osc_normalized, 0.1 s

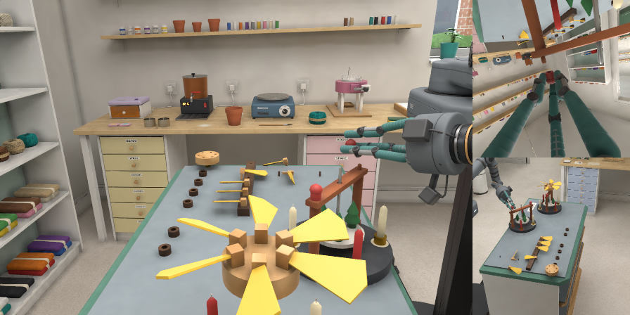R 368 253 1037, 66 -72 -21, 58 67 -47, 21. Base. Camera 526 959 1256, 11 -94 -33, -99 -10 -4

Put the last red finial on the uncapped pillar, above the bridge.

[-0.029, 0.029, -0.005, -0.040, -0.031, 0.012, 1.00, 0.000, 0.000, 0.000]
